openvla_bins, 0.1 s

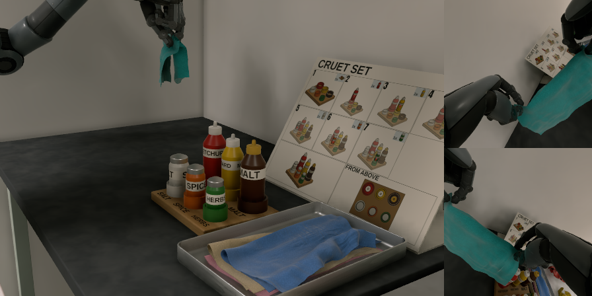R -113 -222 1065, 19 94 29, 98 -21 5, 0, tips 16 50 121, 25 65 124, 6 45 63, -14 43 57. L -121 -278 1250, 19 94 30, -98 17 7, 0, tips 16 -46 121, 25 -58 123, 6 -45 63, -14 -43 56. Base. Camera 390, 1 -96 -28

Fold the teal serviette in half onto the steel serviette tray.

128 128 128 128 128 128 0 128 128 128 128 128 128 128 128 128 128 128 128 128 128 128 128 128 128 1 128 128 128 128 128 128 128 128 128 128 128 128 128 128 124
